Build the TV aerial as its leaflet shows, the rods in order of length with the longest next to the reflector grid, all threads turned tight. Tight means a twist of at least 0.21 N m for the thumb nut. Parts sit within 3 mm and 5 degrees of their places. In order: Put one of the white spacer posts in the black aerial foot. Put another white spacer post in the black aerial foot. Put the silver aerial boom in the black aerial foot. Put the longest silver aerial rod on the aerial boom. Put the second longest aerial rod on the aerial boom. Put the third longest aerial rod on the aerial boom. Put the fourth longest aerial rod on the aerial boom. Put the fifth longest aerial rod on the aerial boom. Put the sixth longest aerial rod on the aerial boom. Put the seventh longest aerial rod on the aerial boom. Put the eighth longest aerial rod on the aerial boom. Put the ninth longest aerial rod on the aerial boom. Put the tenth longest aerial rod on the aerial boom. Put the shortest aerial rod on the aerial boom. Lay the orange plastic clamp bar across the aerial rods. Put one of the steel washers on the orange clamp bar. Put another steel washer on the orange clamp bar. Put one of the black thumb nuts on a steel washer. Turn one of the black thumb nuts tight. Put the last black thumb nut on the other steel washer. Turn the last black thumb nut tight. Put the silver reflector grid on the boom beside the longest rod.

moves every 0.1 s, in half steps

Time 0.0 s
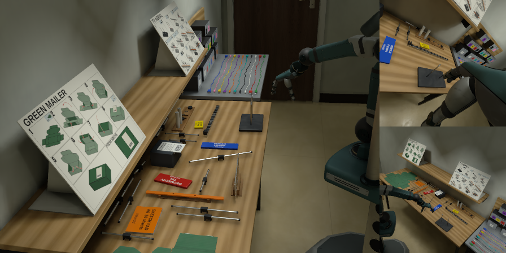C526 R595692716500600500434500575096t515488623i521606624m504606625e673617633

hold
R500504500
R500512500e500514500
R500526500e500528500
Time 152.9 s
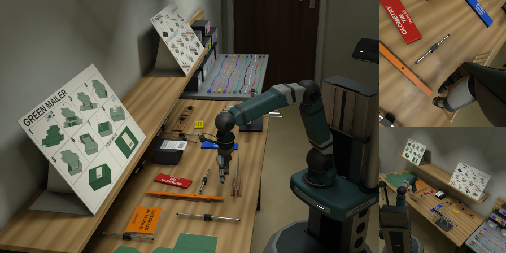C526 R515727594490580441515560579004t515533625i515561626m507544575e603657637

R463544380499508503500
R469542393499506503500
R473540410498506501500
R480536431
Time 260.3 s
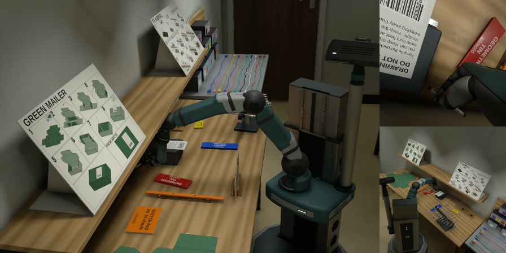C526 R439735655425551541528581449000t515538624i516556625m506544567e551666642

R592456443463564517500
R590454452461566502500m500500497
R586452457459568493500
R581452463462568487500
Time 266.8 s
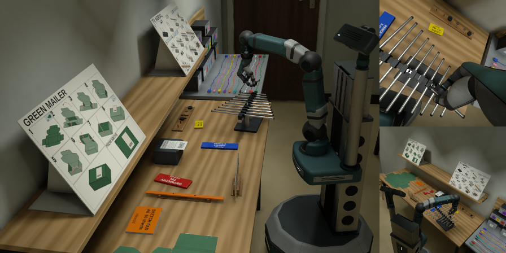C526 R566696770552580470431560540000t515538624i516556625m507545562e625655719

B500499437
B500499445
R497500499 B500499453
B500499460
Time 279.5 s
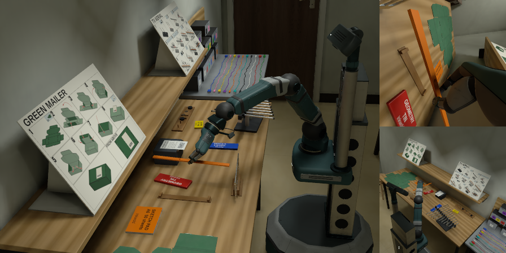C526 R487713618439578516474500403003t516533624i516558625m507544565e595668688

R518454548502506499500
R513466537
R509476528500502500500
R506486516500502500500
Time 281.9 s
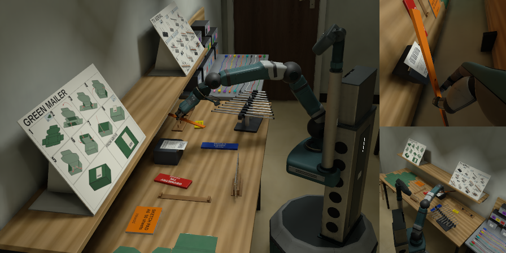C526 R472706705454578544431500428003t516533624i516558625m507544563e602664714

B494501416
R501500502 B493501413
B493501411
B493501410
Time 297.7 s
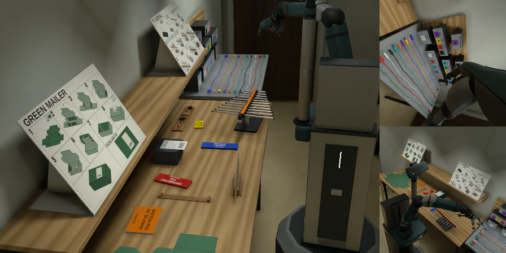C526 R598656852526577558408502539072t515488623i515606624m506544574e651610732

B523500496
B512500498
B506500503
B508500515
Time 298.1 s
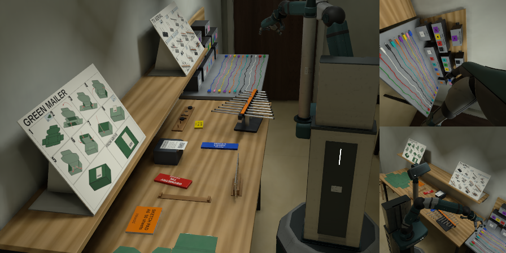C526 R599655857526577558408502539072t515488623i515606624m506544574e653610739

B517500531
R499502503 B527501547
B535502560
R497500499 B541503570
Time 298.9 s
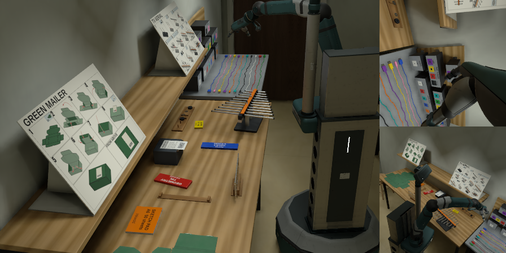C526 R551656854504577563400502504072t515488623i515606624m506544574e644610761

B536502561
B529502549
B521501534
R502498499 B512501519
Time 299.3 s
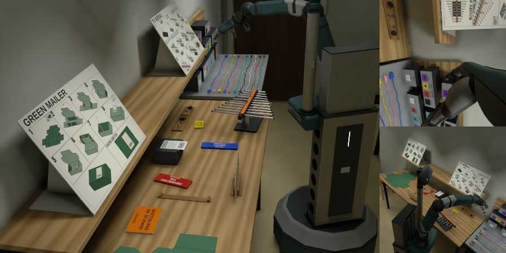C526 R534656850496577563400502491072t515488623i515606624m506544574e637610770

hold
R503498501
hold
hold
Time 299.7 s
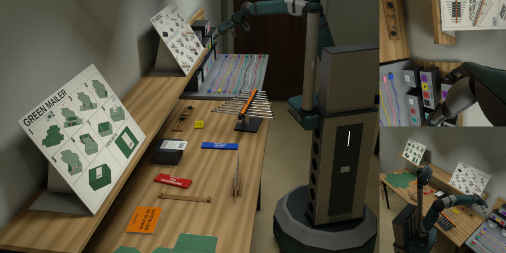C526 R534655850496577564400502491072t515488623i515606624m506544574e637610771

hold
R500500500
hold
hold
B500500500
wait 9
R494524492497502502500t500510501i500484501
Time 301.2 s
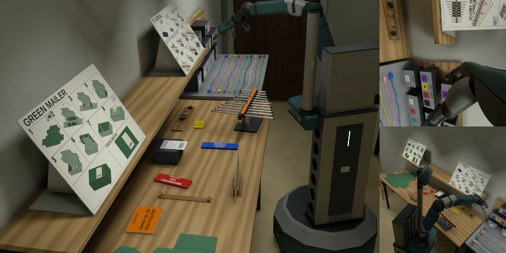C526 R534656850496577563400501491071t515488623i515605624m506544574e637610771

R489552483491504504500t500511501i500482498
R479582473484508506500t500513500i500485495
R472598466481508508500t500511496i500486483
R465608458480508506500t500512489i501489485
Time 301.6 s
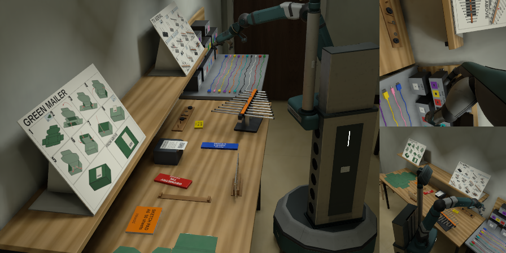C526 R530673844495583555400497497042t515505622i515580614m506544574e634611771

R458606456478510507500t501513484i501490490
R450604454478510507500t501510486i502490497
R446598452478510507500t501512492i500495500
R439592449477508506500t501510497i501495500
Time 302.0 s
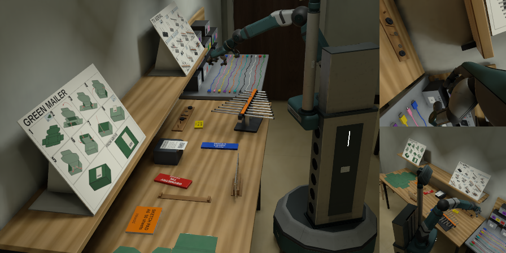C526 R520695834495591541400492505022t517520607i517570608m506544574e625615774

R434588448476508504500t500502500
R427584445476508504500t500499499i501495498m500500499
R423582443476510504500t500500499i500499500m500500501
R419578444478510503500t500504499
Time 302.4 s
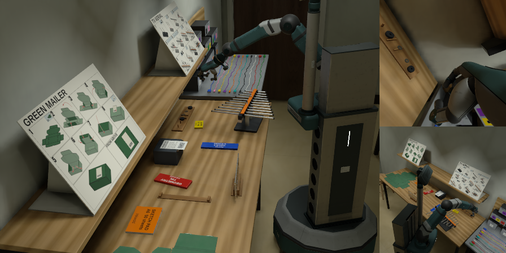C526 R505712823495596526401492513018t517522606i518567607m506544574e611624776

R417576445477510501500t500503500m500500501
R414576444477510501500t500502500i500497499m500500499
R414574444478512500500t501502500i499500500m500500499
R418570449480512499500i500501500
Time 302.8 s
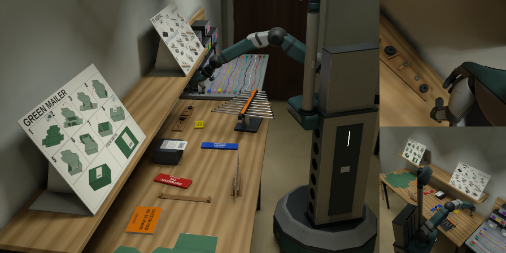C526 R487728811497599510402495522015t517525606i517567607m506544574e596640777

R424564455482510498500t500501500m500500501
R437558463486508497500
R452554472489506498500
R472546483493504500500
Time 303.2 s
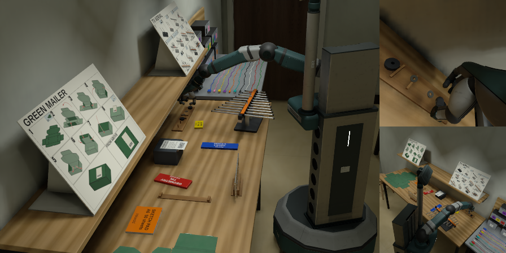C526 R476740804500600501404500527015t517526606i517568608m506544575e585658776

R487536492
R496518498
R500506500500500500500
hold
hold
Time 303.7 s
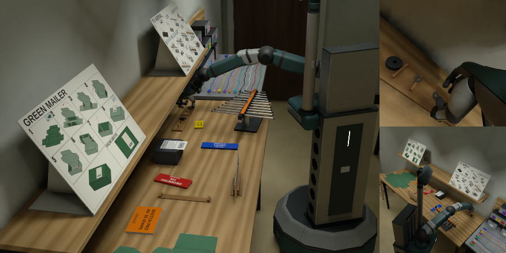C526 R475744804500600500404500528015t517526606i517568608m506544575e584663776

R501512502
R500522500
R500528500
R500522500
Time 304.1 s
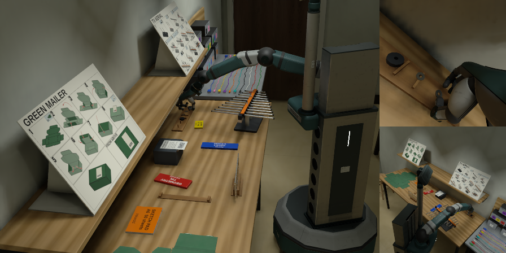C526 R475747804500600500404500528015t517526606i517568608m506544575e583665776

R501514502
hold
hold
Rt500505500i500496501
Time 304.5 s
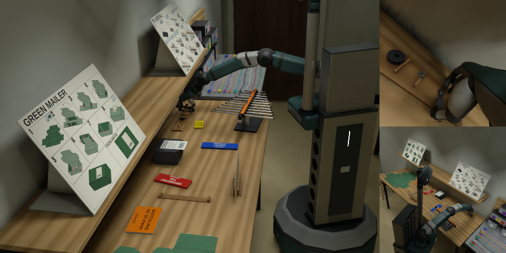C526 R475749804500600500404500528015t517526606i518568607m506544575e583665776

hold
Ri500496501
Ri500496500
R502504499i500496500
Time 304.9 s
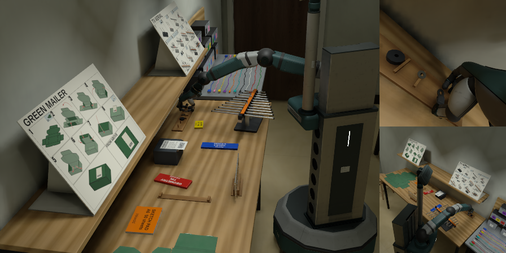C526 R475749804500600500404500528007t517531606i518563607m506544575e583665776

Rt500501500i500496500
R502504499500500500500t500502500i500496501
Rt500503500i500496501
Rt500503500i500496500
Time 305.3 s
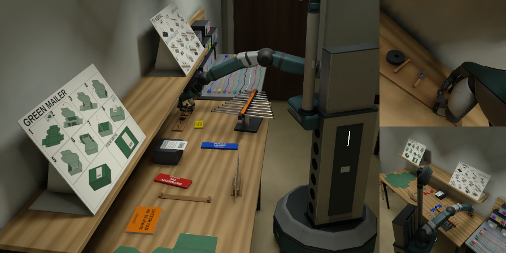C526 R474748804499600500404499528004t517533607i518560608m506544575e583665776

Rt501500499i500499499m500500499
Rt501502498i501497498m500500497
hold
Rt500503499m500500497
Rm500500497
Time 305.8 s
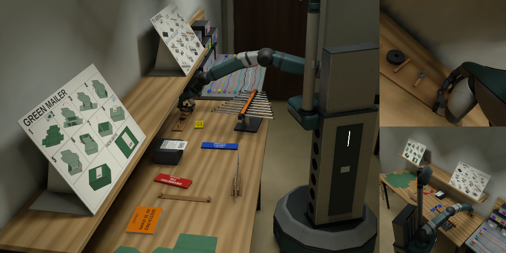C526 R475749804500600500404499528004t518533606i519560607m506544572e583665776

Rm500500497
Rm500500497
hold
R502500499m500500497
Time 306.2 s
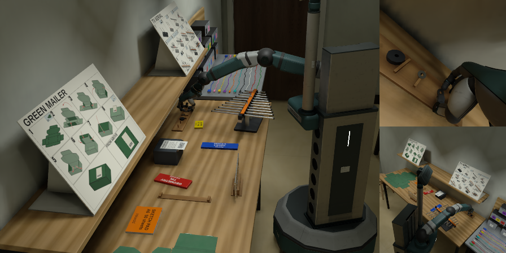C526 R475749804500600500404500528004t518533606i519560607m507544568e583665776

R502482499
R503460498
R518444488i500496499m500501498
R538444474500498500500
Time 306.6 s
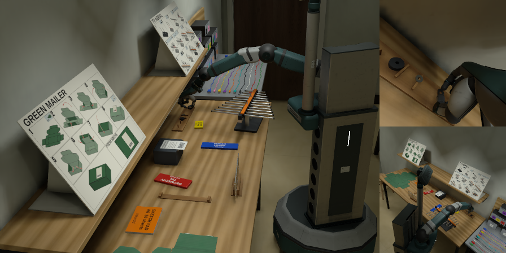C526 R477741802500600500404500528004t517533606i518560608m507544565e585659775

R549448465500496500500
R550456464
R545468467499498498500
R537476473499498498500
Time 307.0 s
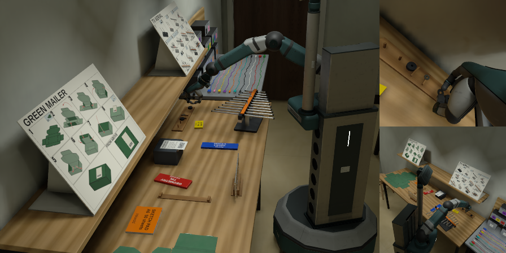C526 R487733795499600500403499526005t517533606i518560608m507545564e592643772

R520486484m500500501
R508494494t500502499i500498499m500499502
hold
Rm500499502
R503498498
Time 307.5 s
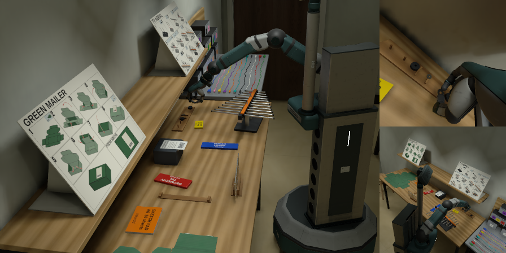C526 R489731794500600500403500525004t517533606i518560608m507544566e594640770

R517490486500498500500
R537476473500496500500
R562464456500494500500
R578456443500494500500
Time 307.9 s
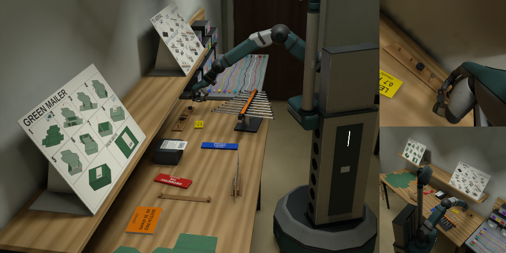C526 R496727789500600500403500523004t517533606i518560608m506544567e600632768

R586452435499492498500
R591452432499492498500
R594454432499490498500i501497498
R596456431501490497500t500503499i501496498
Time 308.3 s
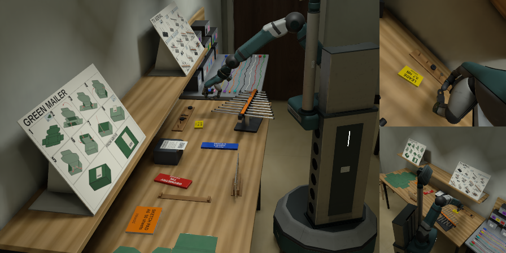C526 R514718776499600500402499518004t517533607i518560608m506544567e616618761

R595458429501488497500m500501499
R596460428499488498500t500504498m500501498
R596464428499488498500
R598466430499488498500
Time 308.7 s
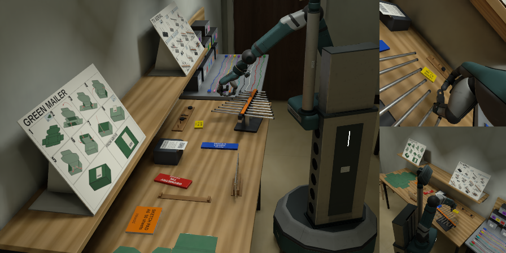C526 R534710762499600500400499509004t517533607i518559608m506544565e636608756

R593474433499486498500m500500499
R586482438499486498500
R573496447499488498500
R558510457499490498500
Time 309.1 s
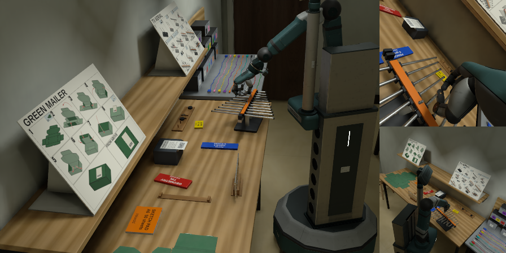C526 R551706750499600500400499500004t517533607i518559608m507544565e654605753

R533524473t500503498
R511530488t500502499i500497499m500500501
R501522494m500500502
hold
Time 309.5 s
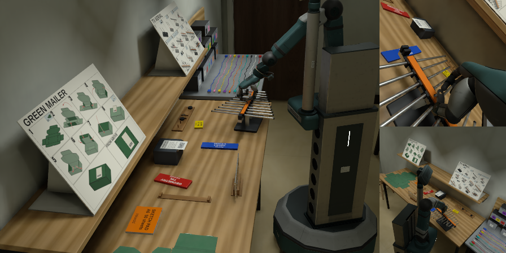C526 R555711747500600500400500498004t517533607i518559608m507544565e654605753

Rm500499502
hold
hold
R500500500499502498500
R498502501497504499500
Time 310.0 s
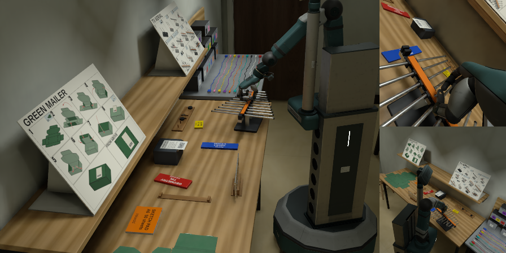C526 R555711747500600499400500498004t517533607i518559608m507543567e654605753

hold
R501504502
R503506501
R500510500
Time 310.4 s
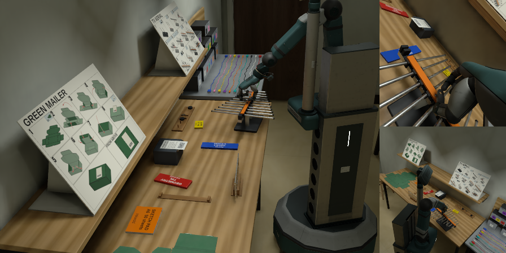C526 R555712747500600499400500500004t517533607i518559608m507543567e653605753

R500510500
R500510500
R500506500
hold
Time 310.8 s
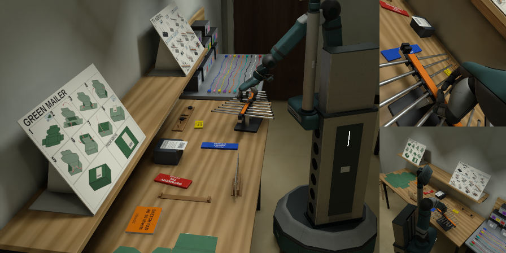C526 R555714747500600499400500500004t517533607i518559608m507543567e652605753

R500500500
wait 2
R500506500
R500510500
R500508500
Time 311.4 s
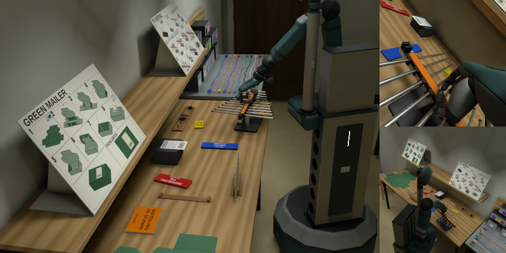C526 R555715747500600499400500500004t517533607i518559608m507543567e651605753

hold
hold
Ri500498499
Rt500501500i500499500
Rt500499500i500501500
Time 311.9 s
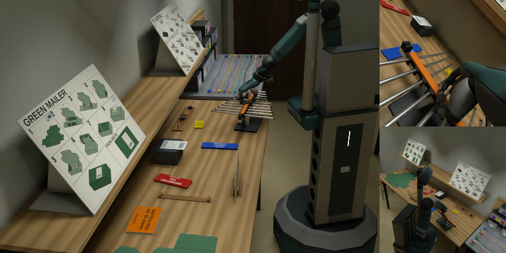C526 R555715747500600499400500500004t517533607i518560608m507543567e651605753

Rt500496501i500503500
Rt500494501i500506500
Rt500494500i499508500m500500503
Rm500500505
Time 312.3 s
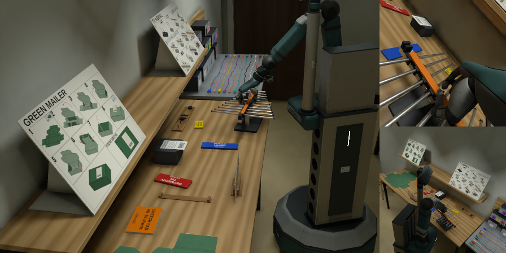C526 R555715747500600499400500500012t517527608i518565608m507543568e651605753

Rm500500505
R500496500t500500499m500500504
R498474501
R490452507500502500500
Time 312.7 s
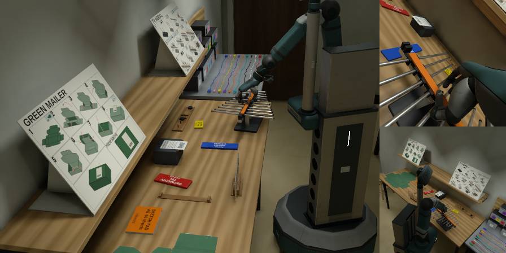C526 R555714747500600499400500500015t517526606i517568608m507543574e652605753

R456458524500506500500
R417482546500510500500
R392506558500512500500
R388518563501512502500
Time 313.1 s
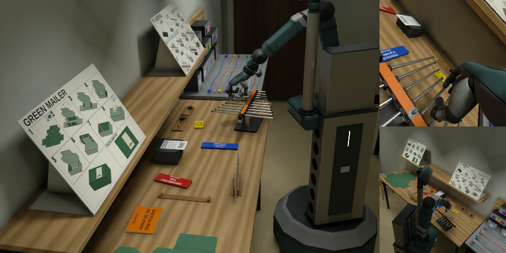C526 R541709754500600499400500506015t517526606i517568608m507543574e643606754

R389526565501512502500
R388532566501510502500
R388538563502510503500
R391540561501508504500
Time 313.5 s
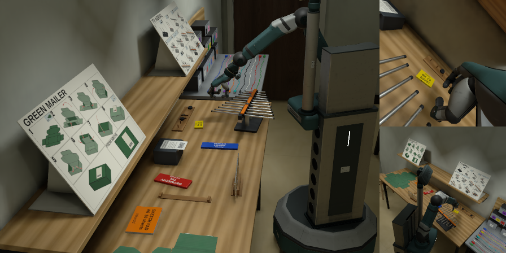C526 R518715767500600499401500513015t517526606i517568608m507543574e621615758

R390544559501508504500
R389548557501506502500
R391552556501506502500
R394552557
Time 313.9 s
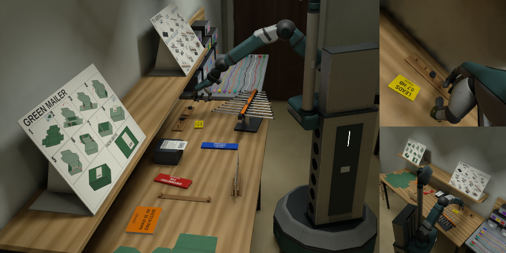C526 R495724778500600499402500518015t517526606i517568608m507543574e601630764

R399552553501504502500
R405552549501504502500
R420550539
R438546530501502502500
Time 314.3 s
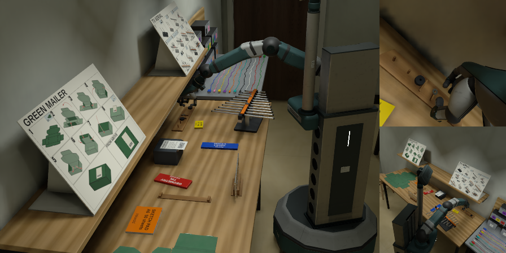C526 R476735788500600500402500521015t517526606i517568608m507543574e587652769

R463542517
R482538509
R495522503
R500508500500500500500
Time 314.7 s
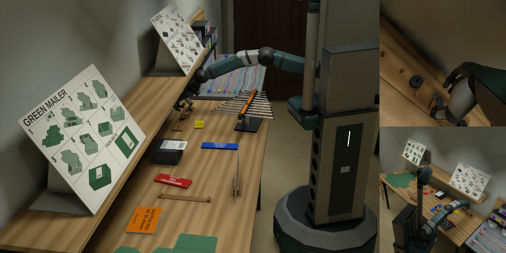C526 R471742790500600500402500521015t517526606i517568608m507543574e582662770

hold
R500498500
hold
hold
R502512499
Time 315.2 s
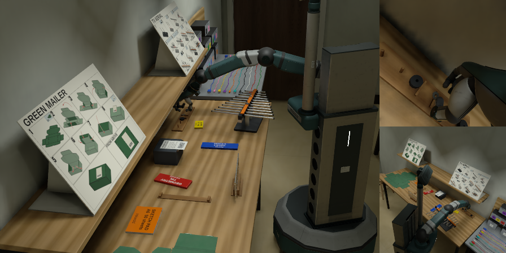C526 R471742790500600500402500521015t517526606i517568608m507543574e582662770

R502524499
R500528500
R500524500
hold
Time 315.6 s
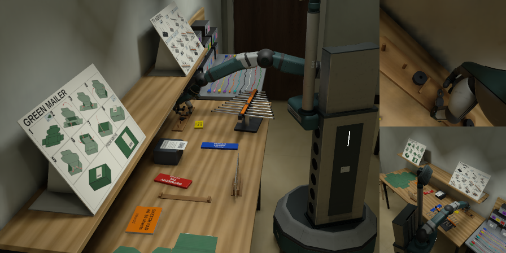C526 R471747790500600500402500521015t517526606i517568608m507543574e582665770

R501504502
hold
hold
Rt500504501i501494500
hold
